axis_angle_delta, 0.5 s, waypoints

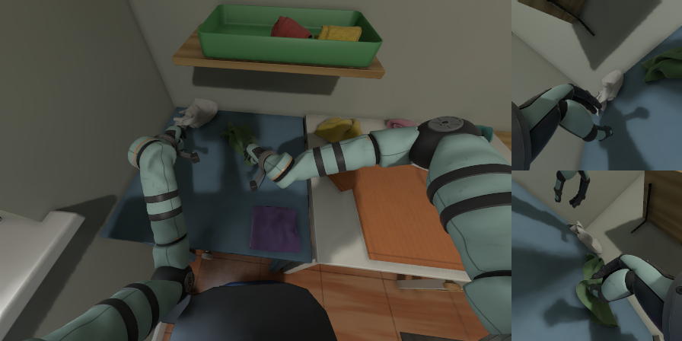R 581 -6 772, 36 18 -92, 81 42 40, 0, tips 14 39 102, 18 46 104, 4 45 104. L 612 213 826, 38 4 -92, -92 -12 -38, 35, tips 13 -16 105, 18 -63 105, 3 -63 105. Base. Head -3 41. Camera 207 -4 1249, 56 -4 -83, -5 -100 1

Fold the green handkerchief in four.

right position: 0.0 -0.1 5.7; rotation: 0.19 -0.98 -0.01 0.5; thumb: 0.1 1.1 -0.5; index: -0.1 -1.2 -0.5; middle: 0.0 -0.4 -0.2
left position: -0.1 0.0 5.6; rotation: -0.11 -0.99 0.01 0.1; gripper: 3.5; thumb: 0.0 0.0 0.0; index: 0.0 0.0 0.0; middle: 0.0 0.0 0.0
base: 0.0 0.0 0.0
